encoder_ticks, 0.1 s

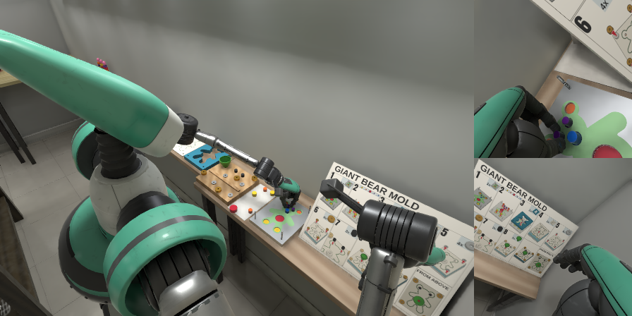R joints 2 66 46 128 78 -106 20, 338 -400 369, 0 0 -100, 100 0 0, 96, tips 15 -12 123, 21 106 124, 4 106 125, -13 107 122, -28 104 102. L joints 73 30 -95 89 41 -51 58, 535 22 33, 0 0 -100, -94 34 0, 1, tips 15 -34 125, 16 -57 126, 7 -45 64, -10 -42 57, -22 -42 52. Torso joints 347. Base. Camera -12 -479 810, 42 68 -60, 83 -55 -3
2066,2797,2575,3503,2941,839,2275,96,15,-12,123,21,106,124,4,106,125,-13,107,122,-28,104,102,2878,2385,963,3065,2518,1469,2703,1,15,-34,125,16,-57,126,7,-45,64,-10,-42,57,-22,-42,52,347,0,0,2048

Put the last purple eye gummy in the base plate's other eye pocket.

2066,2798,2574,3503,2941,840,2275,96,15,-12,123,21,106,124,4,106,125,-13,107,122,-28,104,102,2878,2384,963,3064,2520,1468,2702,3,15,-33,125,16,-57,126,7,-44,64,-10,-42,57,-22,-42,52,347,0,0,2048
